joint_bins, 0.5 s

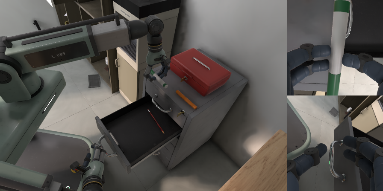R joints 0 65 8 55 -98 -76, 348 28 129, -37 81 -45, 55 58 60, 24, tips 0 -21 146, 12 20 147, -12 20 147. L joints 26 97 101 10 -91 17, 555 373 247, 17 -10 -98, -73 -68 -5, 14, tips 0 17 129, 12 -13 131, -12 -14 130. Torso joints 330. Camera 559 -245 810, -7 66 -74, 99 15 5

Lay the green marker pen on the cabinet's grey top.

128 128 128 128 128 128 48 128 128 128 128 128 128 128 128 128 134 113 147 129 142 122 0 128 128 128 128 128 128 128 128 128 128
